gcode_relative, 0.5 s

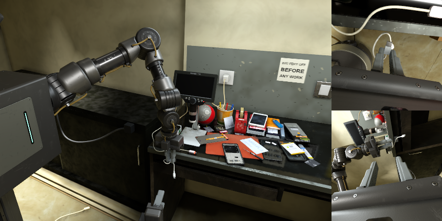R 460 242 767, -18 98 0, 0 0 -100, 43. L 402 490 752, 4 5 -100, 99 -12 3, 14. Camera 712 -356 1400, -33 84 -42, 93 37 0

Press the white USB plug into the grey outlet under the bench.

T2 G91 G1 X-13.5 Y2.1 Z-15.5 A-2.0 B1.7 C6.3 S0.0
